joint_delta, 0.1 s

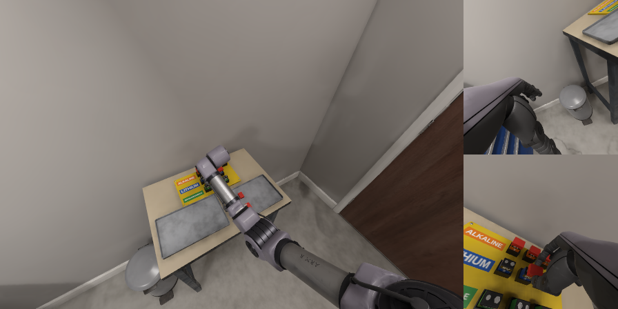R joints 41 3 68 -12 -74 22, 688 -334 82, 1 0 -100, 92 -40 1, 7, tips 14 31 124, 22 61 125, 5 45 63, -12 42 56, -28 40 51. L joints -5 11 133 8 -90 8, 415 302 59, 0 0 -100, -100 0 0, 96, tips 15 12 123, 26 -105 124, 5 -106 125, -16 -106 122, -40 -102 103. Torso joints 455. Base. Head -41 45. Camera 221 -54 722, 53 -47 -70, -66 -75 0

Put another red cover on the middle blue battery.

R506491474468515537493t502510498i499489496m500500500r500500500l500500500 L500501500501500501500 B500500500
